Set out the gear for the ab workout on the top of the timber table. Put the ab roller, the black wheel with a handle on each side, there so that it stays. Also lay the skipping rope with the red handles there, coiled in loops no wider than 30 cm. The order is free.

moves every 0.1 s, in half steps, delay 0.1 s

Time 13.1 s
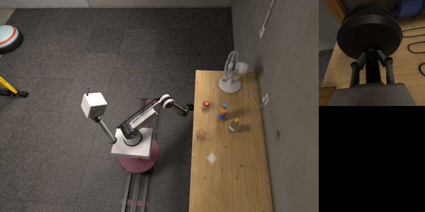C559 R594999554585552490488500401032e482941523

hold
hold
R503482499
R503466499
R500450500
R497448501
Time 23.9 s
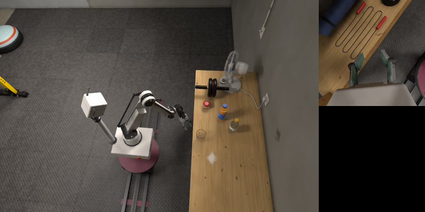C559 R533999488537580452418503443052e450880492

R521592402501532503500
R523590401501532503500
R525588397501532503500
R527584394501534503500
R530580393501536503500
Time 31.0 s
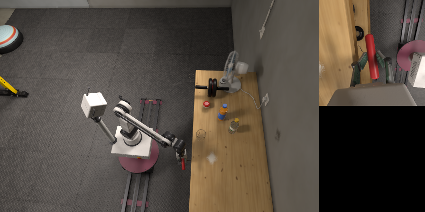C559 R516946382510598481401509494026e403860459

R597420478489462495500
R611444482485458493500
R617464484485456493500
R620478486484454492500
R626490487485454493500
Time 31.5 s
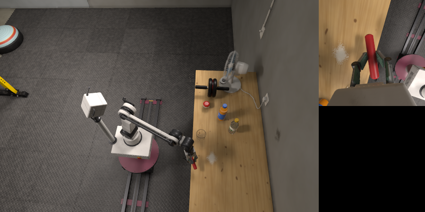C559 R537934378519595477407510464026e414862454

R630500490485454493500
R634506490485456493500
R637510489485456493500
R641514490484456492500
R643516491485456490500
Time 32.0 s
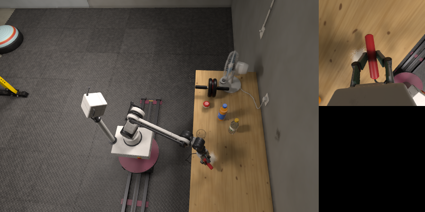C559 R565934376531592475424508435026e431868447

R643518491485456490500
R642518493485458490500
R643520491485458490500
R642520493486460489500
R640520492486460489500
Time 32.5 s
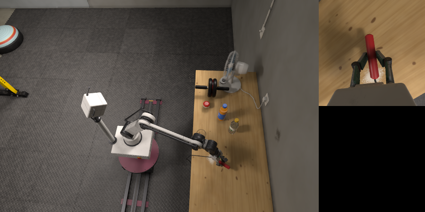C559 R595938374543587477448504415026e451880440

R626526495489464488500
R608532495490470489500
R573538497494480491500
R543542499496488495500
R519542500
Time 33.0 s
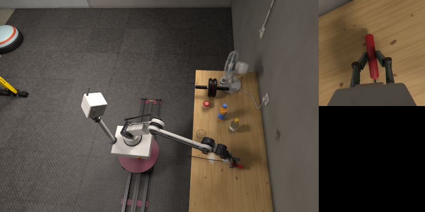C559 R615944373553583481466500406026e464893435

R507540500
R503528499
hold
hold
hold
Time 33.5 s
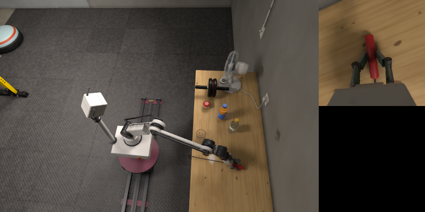C559 R616949373553583481467500406026e465894434

hold
R500500500500500500526
hold
hold
hold
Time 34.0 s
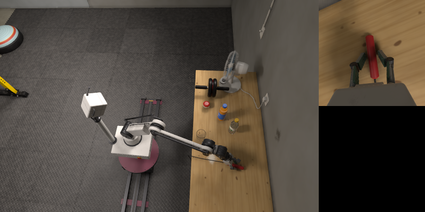C559 R616949373553583481467500406052e465894434

hold
hold
hold
hold
hold
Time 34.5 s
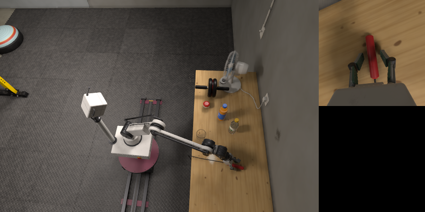C559 R616949373553583481467500406052e465894434

hold
R493482503500500500494
R486462508
R473434521499498502500
R461422539500498504500
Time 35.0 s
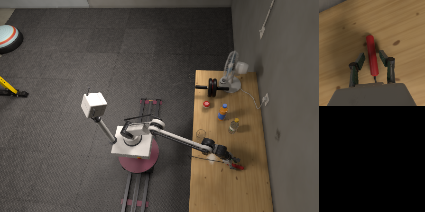C559 R614944374553583481467500406046e463891435

R447426568497496508500
R440438592497494512500
R434450608498494515500
R431454613498492518500
R428456613499492516500
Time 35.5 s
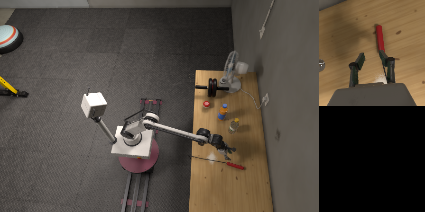C559 R602931392547587482471496404046e452879445

R427458615499492516500
R427460615499492516500
R427462615500492519500
R427464615501492517500
R425468616501492517500
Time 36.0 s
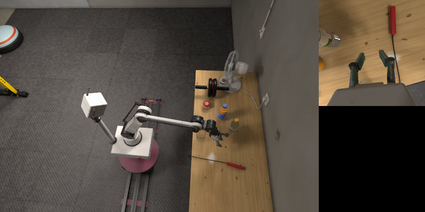C559 R586922417537591484477492403046e438870455

R423472615501492517500
R423476615503492518500
R420482615504494519500
R417490613504494519500
R415502612504494519500
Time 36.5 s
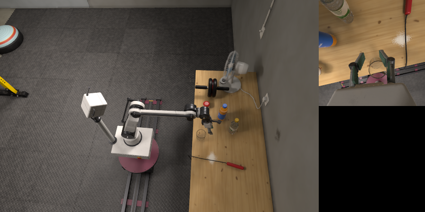C559 R569918441526596487483491402046e426864463

R412512610507492519500
R411526607509492520500
R410540602509494520500
R411556595509494520500
R413568589509496520500
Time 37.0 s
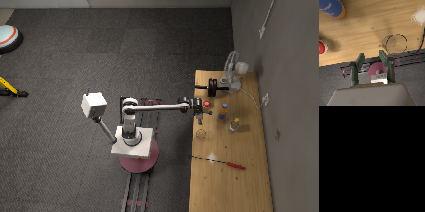C559 R551923463514599492489494401046e414861466

R417580582508496517500
R422590574508498514500
R427600567505500510500
R434608560
R444616552502504501500
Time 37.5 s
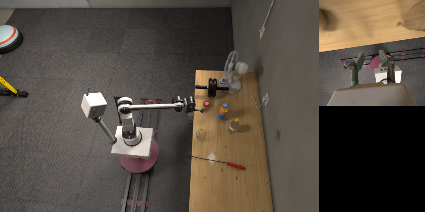C559 R534942479506600496491497400046e405860468

R453624544498504496500
R464628534495506490500
R476632527491508485500
R487634518488510481500
R498636511486512477500
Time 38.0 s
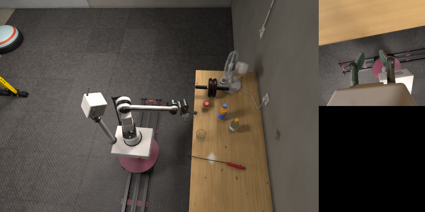C559 R527970486513599491486493401046e405860469

R511636502485512474500
R522636495485514472500
R532632490486514470500
R541630483486516470500
R551626480486516470500
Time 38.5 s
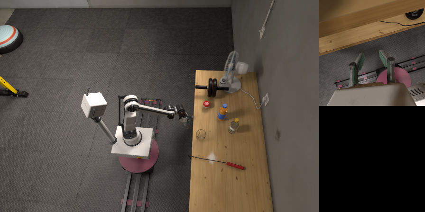C559 R532999485532592478473487405046e422864475

R559622478485516472500
R565618475487518473500
R571614474490518475500
R576612473492518476500
R582608471493518477500
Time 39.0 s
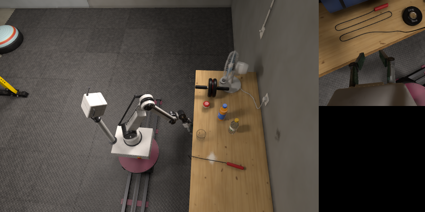C559 R546999480546582465459485410046e453879483

R586606469494518480500
R590602469496518481500
R593600469496520483500
R595596470499520483500
R599592468498522485500
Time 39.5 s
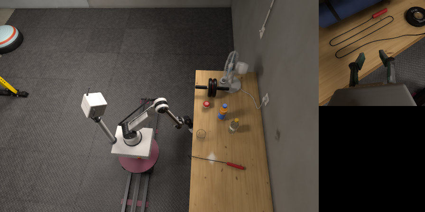C559 R565999473551573456445489417046e477903487

R600590466500522486500
R601588467500522486500
R601586467501522487500
R597582469501520487500
R592574471503518488500
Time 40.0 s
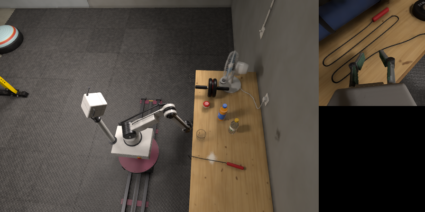C559 R586999466551568447431496428046e492927486

R574558476502516489500
R556542483500512493500
R531524491500506496500
hold
R504502498
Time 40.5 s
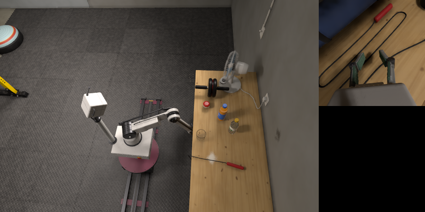C559 R598999463550566444425500434046e497940485

hold
hold
hold
R508508491
R516516482
R524528473
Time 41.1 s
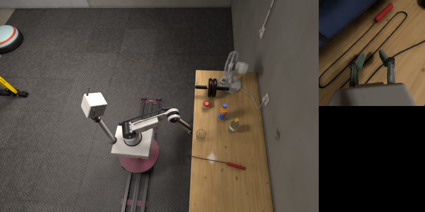C559 R598999462550566444425500433046e497942484

R525534471
R519536477
R512536484
R507532493
R504530498
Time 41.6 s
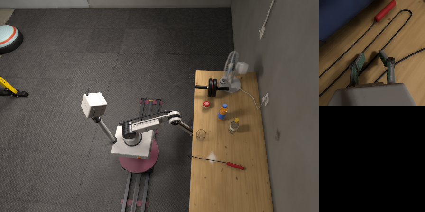C559 R602999457550566444425500433046e499949481

R500520500
hold
hold
R500510500
R500506500
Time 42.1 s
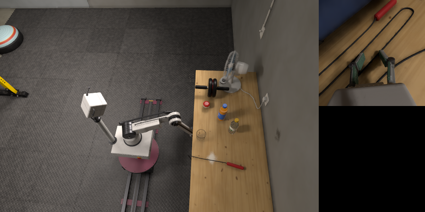C559 R603999457550565444426500433046e500951482

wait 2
R500506500502502501490
R500506500502502501490
R500506500502500501490
R500506500500500500490
R500506500500500500490
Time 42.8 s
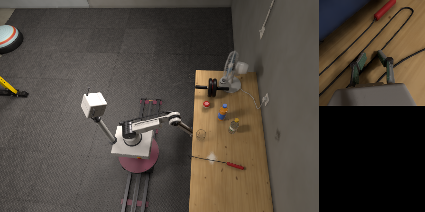C559 R603999457550566444425500434035e499950482

R500506500500500500490
R500506500502500501490
R501506498502500501490
R501506498502500501491
R503506499500500500487
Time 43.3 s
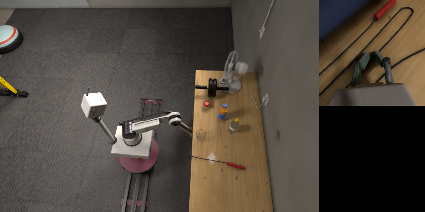C559 R602999457550566444425500434011e499950482

hold
hold
hold
hold
R499490502502498501500
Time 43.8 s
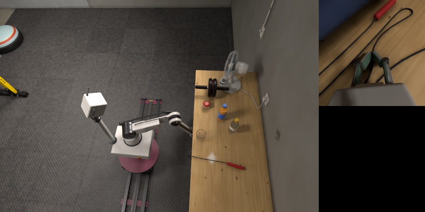C559 R602999457550566443425500434006e499951482

R495472508502496501500
R480452520502490501500
R463438536502484501500
R444430555502474501500
R427424570501468503500
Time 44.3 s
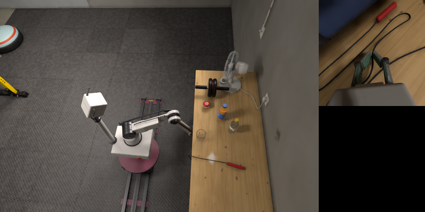C559 R597999462554567449431500428005e496939483

R418422581501462503500
R413422585502462504500
R414422583502462504500
R415420586504462505500
R418418585504462505500
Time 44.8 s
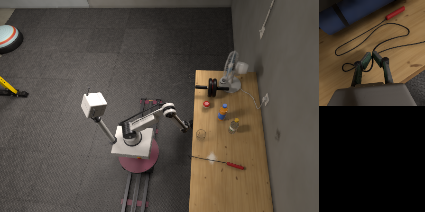C559 R580999479564568466453500412005e486916488

R418418588504464505500
R421416587505464508500
R426414588504466509500
R428410587504466512500
R430410588505468515500
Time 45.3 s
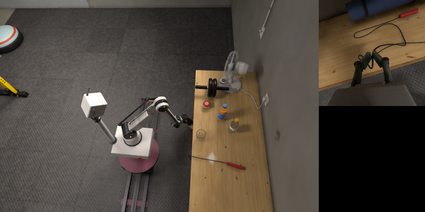C559 R563999498567573485477500403005e469895491

R434408589504468517500
R436406590504468519500
R441404590502468520500
R442402589502468523500
R444400588501468522500
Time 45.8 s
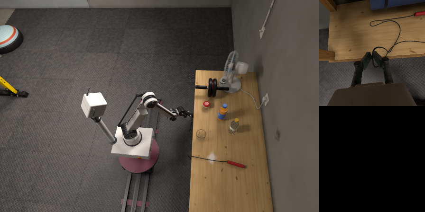C559 R550999517557582500500500400005e446876489

R447400587499468523500
R449398588498466525500
R452398588496466526500
R452396588496464526500
R452396588493464526500
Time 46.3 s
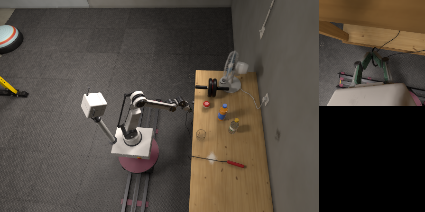C559 R539997536540591510524500403005e427867485

R450396587491462525500
R451396585489464524500
R451400581489464524500
R457408575489466521500
R466426561491472518500
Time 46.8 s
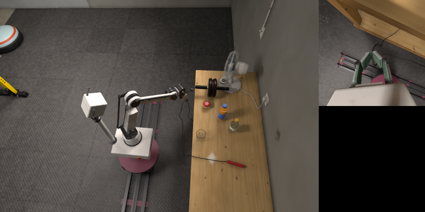C559 R528975553520597511549500413005e419864484

R474446545494480513500
R487470525497488508500
hold
hold
hold
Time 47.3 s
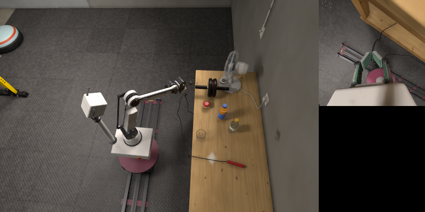C559 R525968559513599510557500418005e418864485

hold
B499500500
B496500500
B489500500
R500498500 B479500500
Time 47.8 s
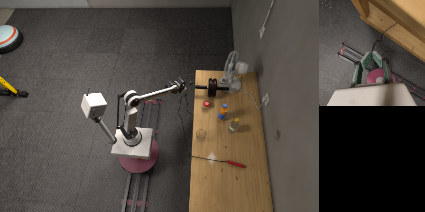C559 R525968557513599510557500418005e418864484

B470500500
B462500500
B454500500
B447499500
B441499500
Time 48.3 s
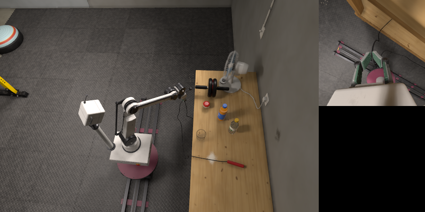C559 R522968537513599510557500418005e416864463

B436500501
B432500501
B429500500
B427500500
B427499500
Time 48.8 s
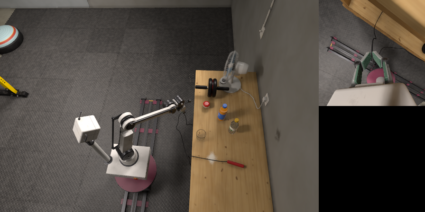C559 R518968502513599510557500418005e412864428

B427499500
B429500500
B431500501
B436500501
B440500500
